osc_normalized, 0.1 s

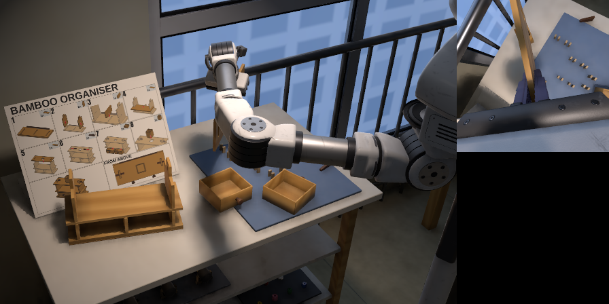R 850 -152 205, 21 -46 -86, -93 -36 -3, 8. Base. Camera -19 1070 1081, 47 -67 -58, -80 -60 3

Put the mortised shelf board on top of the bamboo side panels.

[0.003, 0.076, 0.029, -0.035, -0.006, 0.102, 1.00, 0.000, 0.000, 0.000]
